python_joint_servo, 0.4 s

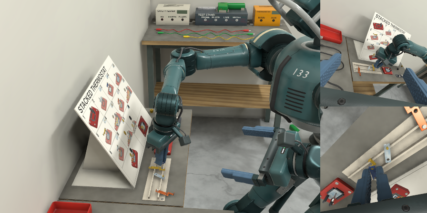R joints 88 10 -91 77 -98 95 -63, 506 -29 52, 6 -16 -99, 77 64 -6, 11. L joints 21 36 33 122 -83 90 1, 414 292 269, 60 -77 -23, -67 -64 37, 110. Torso joints 301. Base. Camera 757 943 754, -22 -86 -46, -96 26 -2
right.servo_j([1.543, 0.178, -1.591, 1.348, -1.709, 1.666, -1.106])
right.gripper.move(0.011)
left.servo_j([0.360, 0.620, 0.573, 2.133, -1.448, 1.577, 0.017])
left.gripper.move(0.110)
torso.move(0.301)
base.move(0.000, 0.000, 0.000)

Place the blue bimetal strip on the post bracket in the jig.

right.servo_j([1.553, 0.238, -1.611, 1.417, -1.703, 1.752, -0.796])
right.gripper.move(0.010)
